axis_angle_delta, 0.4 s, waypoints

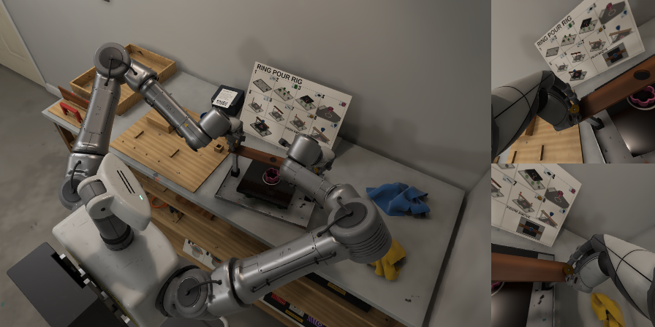R 664 -198 1040, 1 0 -100, 98 -18 0, 12, tips 17 38 133, 26 72 136, 6 61 132, -11 45 61. L 585 94 1040, 0 1 -100, -94 -33 0, 15, tips 16 -34 133, 25 -65 135, 5 -67 135, -11 -44 63. Base. Camera -76 -501 2002, 49 41 -77, 63 -77 0

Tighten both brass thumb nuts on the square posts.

right position: 0.0 0.4 0.0; rotation: 0.00 0.01 -1.00 28.4; gripper: 0.0; thumb: 0.1 2.2 -0.9; index: -0.3 -2.2 -0.7; middle: 0.0 -0.7 -0.3; ring: 0.0 0.1 -0.1
left position: 0.0 -0.1 0.0; rotation: -0.02 0.01 -1.00 28.4; gripper: 0.0; thumb: 0.1 -2.5 -0.9; index: -0.2 1.3 -0.5; middle: 0.1 1.5 -0.6; ring: 0.0 -0.1 -0.3
base: 0.0 0.0 -0.1
